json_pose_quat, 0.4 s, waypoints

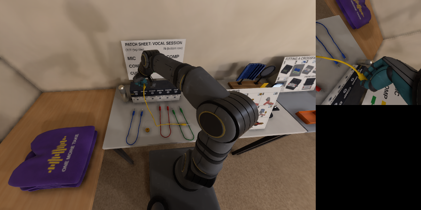R 479 195 297, 36 -28 -89, 22 95 -21, 9, tips 13 26 104, 17 48 104, 4 47 105. Base. Head -5 52. Camera 14 153 700, 61 -5 -79, -9 -100 0
{"arm": {"position": [0.479, 0.195, 0.297], "rotation": [0.199, 0.090, 0.968, -0.125], "gripper": 0.009, "thumb": [0.013, 0.026, 0.104], "index": [0.017, 0.048, 0.104], "middle": [0.004, 0.047, 0.105]}, "base": [0.000, 0.000, 0.000], "head": [-0.085, 0.909]}

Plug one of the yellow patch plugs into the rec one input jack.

{"arm": {"position": [0.494, 0.258, 0.148], "rotation": [0.089, 0.003, 0.987, -0.130], "gripper": 0.000, "thumb": [0.014, 0.041, 0.099], "index": [0.017, 0.040, 0.101], "middle": [0.004, 0.040, 0.102]}}
